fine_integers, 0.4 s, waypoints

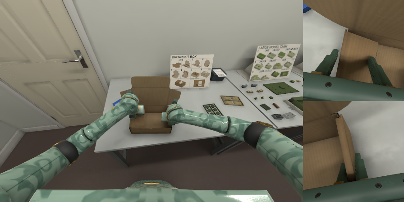R 484 -110 824, 43 1 -90, 0 -100 -1, 9. L 492 99 876, 40 2 -92, 0 -100 -2, 66. Base. Head 0 49. Camera 134 0 1400, 66 0 -75, 0 -100 0
48409,-10979,82388,-30569,-29,-6874,932,49156,9918,87627,-30588,54,-6403,6595,0,0,0,22,8492

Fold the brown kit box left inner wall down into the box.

48427,-10981,81934,-30412,3,-7078,690,49165,10289,84518,-30576,56,-6528,4601,-12,-59,-4,144,8484
